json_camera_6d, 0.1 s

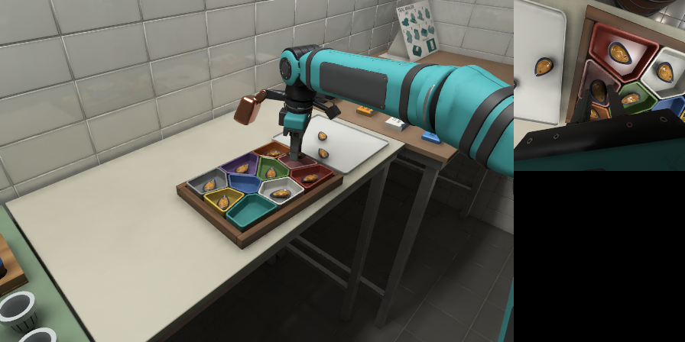R 99 -47 909, -1 82 57, -30 54 -79, 28. Camera 539, 0 -82 -57
{"arm": {"position": [0.099, -0.047, 0.909], "rotation": [0.953, 0.176, -0.247, -0.303, 0.538, -0.787], "gripper": 0.028}}

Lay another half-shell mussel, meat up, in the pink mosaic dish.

{"arm": {"position": [0.099, -0.033, 0.919], "rotation": [0.951, 0.178, -0.252, -0.308, 0.536, -0.786], "gripper": 0.025}}
